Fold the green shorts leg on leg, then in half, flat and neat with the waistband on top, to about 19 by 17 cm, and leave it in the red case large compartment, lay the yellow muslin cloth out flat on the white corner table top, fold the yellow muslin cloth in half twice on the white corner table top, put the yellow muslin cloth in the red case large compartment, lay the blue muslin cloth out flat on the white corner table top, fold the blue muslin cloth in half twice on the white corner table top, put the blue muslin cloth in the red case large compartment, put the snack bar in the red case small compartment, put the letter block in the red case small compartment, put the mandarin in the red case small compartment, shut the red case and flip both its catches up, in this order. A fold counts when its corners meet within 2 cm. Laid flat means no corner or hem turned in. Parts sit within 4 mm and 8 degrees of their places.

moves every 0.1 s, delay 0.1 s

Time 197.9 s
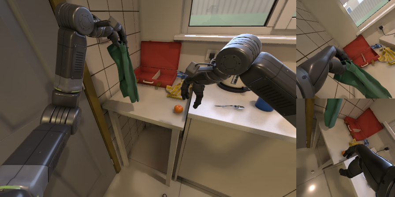C535 R540568345500600500470500595046t515517624i524577625m506578625r490540566l479539560e601557277 L472527394519584551470554421000t516459623i524443625m505445625r490457556l478458551e430567323 E517529

hold
hold
hold
hold
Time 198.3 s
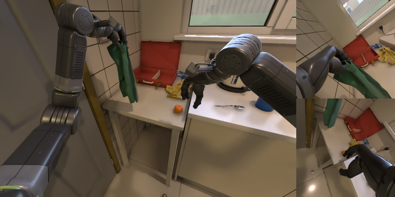C535 R540568345500600500470500595046t515517624i524577625m506578625r490540566l479539560e601557277 L472527394519584551470554421000t516459623i524443625m505445625r490457556l478458551e430567323 E517529

hold
hold
hold
hold
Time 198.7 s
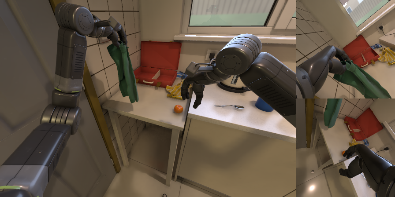C535 R540568345500600500470500595046t515517624i524577625m506578625r490540566l479539560e601557277 L472527394519584551470554421000t516459623i524443625m505445625r490457556l478458551e430567323 E517529

hold
hold
hold
hold
hold
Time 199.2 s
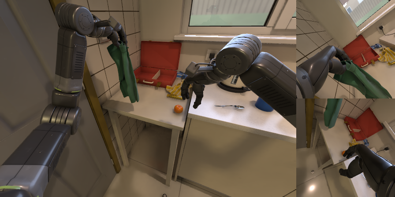C535 R540568345500600500470500595046t515517624i524577625m506578625r490540566l479539560e601557277 L472527394519584551470554421000t516459623i524443625m505445625r490457556l478458551e430567323 E517529

L499502492
L496506485499501501500
L493512478497501501500
L491515475497501501500
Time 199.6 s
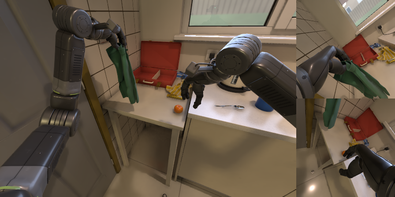C535 R539569343500600500470500595046t515517624i524577625m506578625r490540566l479539560e600558276 L470531388518585549469552421000t516459623i524443625m505445625r490457556l478458551e426571319 E517529

L492520474496502501500
L492523477496502502500
L495526483495502502500
L498528488494501502500
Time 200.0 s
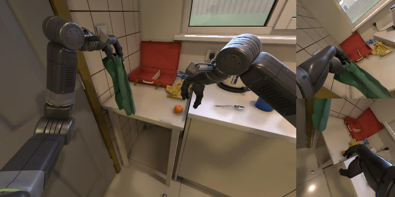C535 R540568345500600500470500595046t515517624i524577625m506578625r490540566l479539560e601557277 L467540381518588544466548419000t516459623i524443625m505445625r490457556l478458551e421578318 E517529

L500531492494501502500
L500533494494500503500
L500535495494500503500
L500536495494500503500i498509497
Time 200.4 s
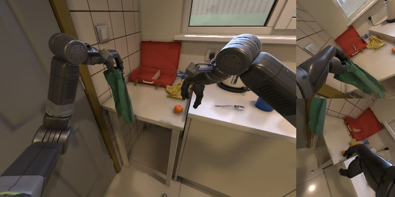C535 R540568345500600500470500595046t515517624i524577625m506578625r490540566l479539560e601557277 L467556378515592536464539415000t516459623i524443625m505445625r490457556l478458551e419585314 E517529

L500537496494500502500
L501536498494500502500
L501537499494500502500t502484493
L501536499494500503500
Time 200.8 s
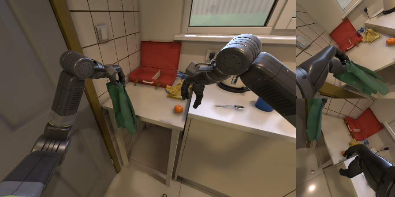C535 R540568345500600500470500595046t515517624i524577625m506578625r490540566l479539560e601557277 L467572377512595528463530412000t516459623i524444625m505445624r490457556l478458551e416593310 E517529

L501535499495500503500
L501535500495500503500
L501535500494500502500
L501535501494500502500
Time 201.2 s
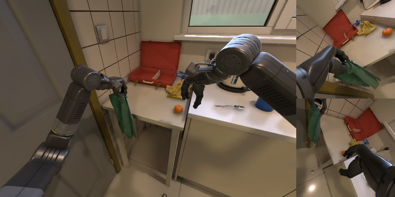C535 R540568345500600500470500595046t515517624i524577625m506578625r490540566l479539560e601557277 L467587378509598520462522410000t516460623i524444625m505445624r490457556l478458551e415598306 E517529

L502535501495500502500
L502535501495500503500
L502534501495500503500
L502530502495500502500
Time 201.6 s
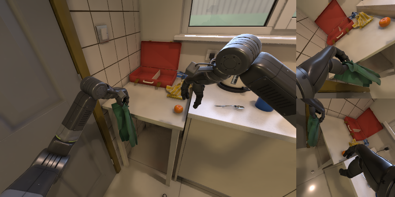C535 R540568345500600500470500595046t515517624i524577625m506578625r490540566l479539560e601557277 L467600378505599514462515409000t516460623i524444625m505445624r490457556l478458551e415603302 E517529

L502524502496500501500
L502517501498500501500
L501509500499500501500
hold
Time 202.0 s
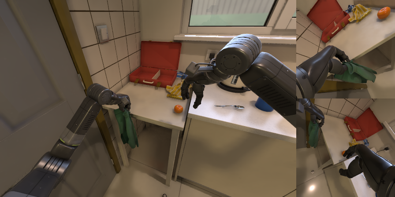C535 R540568345500600500470500595046t515517624i524577625m506578625r490540566l479539560e601557277 L468608379504599510461510408000t516460623i524444625m505445624r490457556l478458551e416605301 E517529

hold
hold
hold
hold
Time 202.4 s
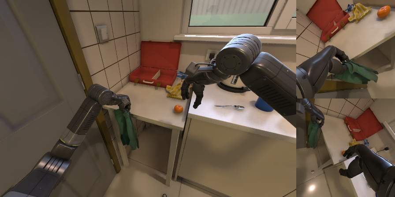C535 R540568345500600500470500595046t515517624i524577625m506578625r490540566l479539560e601557277 L468608379504599510461510408000t516460623i524444625m505445624r490457556l478458551e416605301 E517529

L500498499
hold
hold
L500498499
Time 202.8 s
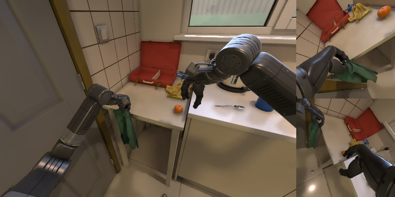C535 R540568345500600500470500595046t515517624i524577625m506578625r490540566l479539560e601557277 L467608379504599510461511408000t516460623i524444625m505445624r490457556l478458551e416605301 E517529

hold
hold
L501499501
L503501504
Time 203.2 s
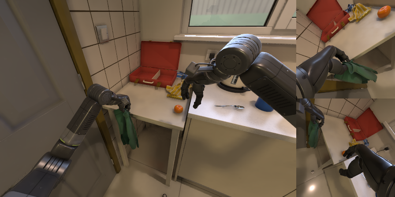C535 R540568345500600500470500595046t515517624i524577625m506578625r490540566l479539560e601557277 L467608379504599510462511408000t516460623i524444625m505445624r490457556l478458551e416605301 E517529

L504502507
L505503508
L505503509
L506503510
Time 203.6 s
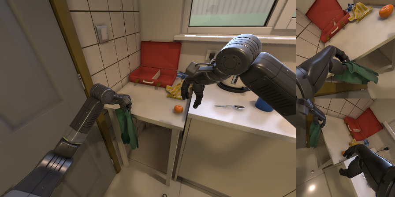C535 R540568345500600500470500595046t515517624i524577625m506578625r490540566l479539560e601557277 L469610383504599510461510408000t516460623i524444625m505445624r490457556l478458551e418605302 E517529

L506501511
L506500512
L506500511
L506499511
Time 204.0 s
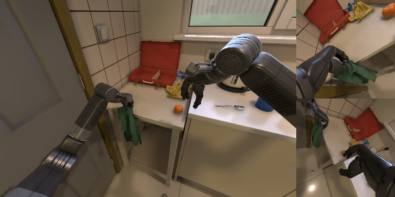C535 R540568345500600500470500595046t515517624i524577625m506578625r490540566l479539560e601557277 L471611388504599509461510408000t516460623i524444625m505445624r490457556l478458551e421603305 E517529

L506499511
L506499512
L506498512
L506498512
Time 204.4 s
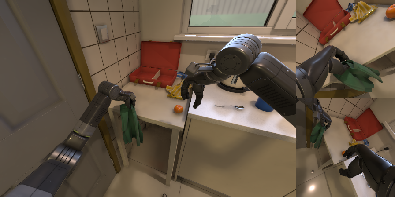C535 R540568345500600500470500595046t515517624i524577625m506578625r490540566l479539560e601557277 L473611393504599509461510408000t516459623i524444625m505445624r490457556l478458551e425602308 E517529

L506498512
L506499512
L506498512
L506498512
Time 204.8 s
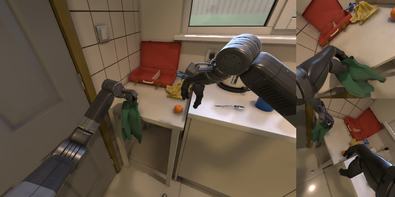C535 R539569344500600500470500595046t515517624i524577625m506578625r490540566l479539560e600558276 L474612397504599509462510408000t516459623i524444625m505445624r490457556l478458551e428600309 E517529

L506498512
L506499512
L506498512501500500500
L505499510
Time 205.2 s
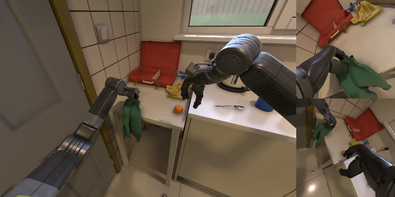C535 R539569344500600500470500595046t515517624i524577625m506578625r490540566l479539560e600558276 L477612402504599509462510408000t516459623i524444625m505445624r490457556l478458551e432597311 E517529

L504498508
L503498506
hold
L502499500
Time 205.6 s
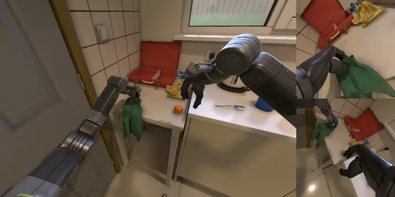C535 R539569343500600500470500595046t515517624i524577625m506578625r490540566l479539560e600558276 L478612405504599510462511408000t516459623i524444625m505445624r490457556l478458551e434595313 E517529

L501499499
hold
hold
hold
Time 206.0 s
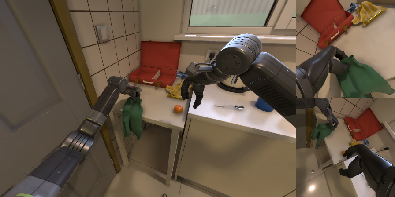C535 R539569344500600500470500595046t515517624i524577625m506578625r490540566l479539560e600558276 L478612405504599510462511408000t516459623i524444625m505445624r490457556l478458551e435595313 E517529

hold
hold
hold
hold
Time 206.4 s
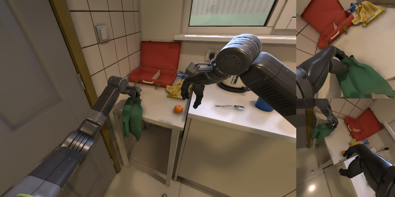C535 R539569344500600500470500595046t515517624i524577625m506578625r490540566l479539560e600558276 L478612405504599510462511408000t516459623i524444625m505445624r490457556l478458551e435595313 E517529

B501500500
B508499500
B519498500
B531497500
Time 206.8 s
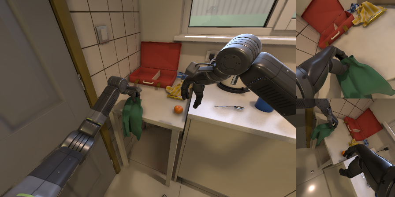C535 R540569346500600501470500595046t515517624i524577625m506578625r490540566l479539560e601558279 L479612407504599510462511408000t516459623i524444625m505445624r490457556l478458551e436595316 E517529

B541497500
B548496500
B552496500
B552495500
